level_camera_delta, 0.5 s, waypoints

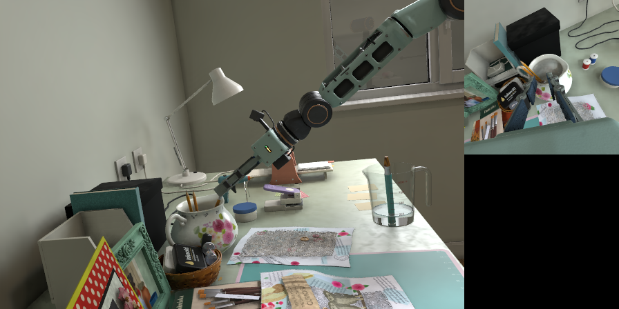R -51 279 1006, -79 58 19, 28 7 96, 28. Camera 450, -3 20 98, 99 13 0

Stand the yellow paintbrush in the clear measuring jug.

R492509503500500500500
